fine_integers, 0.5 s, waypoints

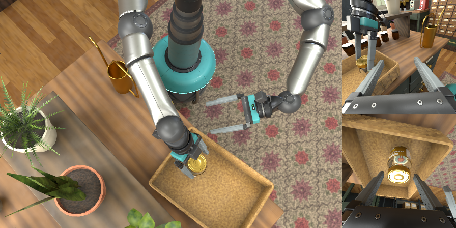R 618 17 101, 26 38 -89, -84 54 -1, 78. L 480 62 133, 12 -94 -31, -99 -12 -1, 80. Camera 735 -73 985, -30 1 -95, 0 100 1
61807,1741,10070,-12995,23744,2959,7790,47955,6235,13335,15351,-13710,11260,8000

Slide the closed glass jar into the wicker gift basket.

60627,1320,15062,-13007,23749,2956,7790,47952,6237,13336,15354,-13708,11260,8000
